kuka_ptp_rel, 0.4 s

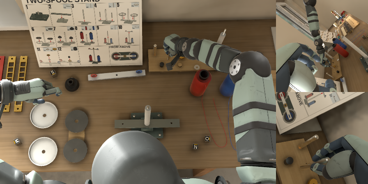R joints 95 6 23 66 2 1 -37, 628 -94 862, 0 0 -100, 89 45 0, 3, tips 13 30 104, 20 45 105, 5 47 106, -8 36 47. L joints 147 43 -30 111 -54 -44 -93, 383 279 1073, 9 -41 -91, -19 89 -42, 28, tips 13 -11 90, 13 -67 91, 5 -36 62, -8 -34 55. Torso joints 827. Base. Camera 77 30 1935, 35 0 -94, -3 -100 -1

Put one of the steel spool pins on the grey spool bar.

R: PTP_REL {A1 7.37, A2 5.06, A3 -4.00, A4 21.68, A5 -9.86, A6 6.53, A7 -15.64}
R: GRIP(0.0)
R: SET_thumb({thumb_x -0.3, thumb_y 2.0, thumb_z -1.1})
R: SET_index({index_x -0.8, index_y -1.4, index_z -0.9})
R: SET_middle({middle_x 0.1, middle_y -1.9, middle_z -1.8})
L: PTP_REL {A1 -0.13, A2 0.14, A3 0.10, A4 -0.21, A5 -0.01, A6 -0.10, A7 0.06}
L: GRIP(27.5)
